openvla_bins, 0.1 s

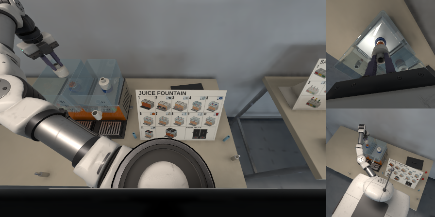R -480 -194 584, 0 54 84, 51 -73 46, 21. Base. Head 0 58. Camera 726, 0 -53 -85

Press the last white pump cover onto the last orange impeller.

128 134 136 128 128 128 1 128 128 128 128 128
